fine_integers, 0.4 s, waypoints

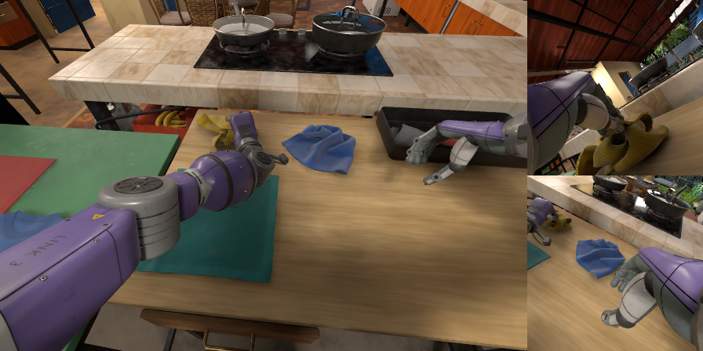R 480 -312 972, -3 30 -95, 99 11 0, 41, tips 15 19 124, 21 75 125, 4 75 125, -13 75 121. L 758 67 864, 76 23 -61, -58 -18 -79, 0, tips 15 -39 126, 21 -53 126, 4 -51 127, -13 -47 122. Base. Head 0 49. Camera 166 0 1306, 66 0 -75, 0 -100 0
47959,-31151,97242,-19407,-21590,-2958,4075,1465,1890,12404,2123,7472,12503,422,7457,12490,-1273,7486,12133,75803,6668,86434,-18652,13719,-6811,0,1472,-3948,12633,2064,-5258,12620,385,-5074,12693,-1273,-4660,12187,0,0,0,14,8496

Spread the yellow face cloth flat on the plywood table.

47945,-31146,97202,-19474,-21647,-2830,4079,1455,1906,12403,2126,7477,12501,461,7515,12483,-1285,7460,12154,75882,6829,87762,-18653,13718,-6810,0,1801,-6998,11461,1959,-3761,12029,483,-4088,12197,-1273,-4652,12187,-10,57,0,24,8491
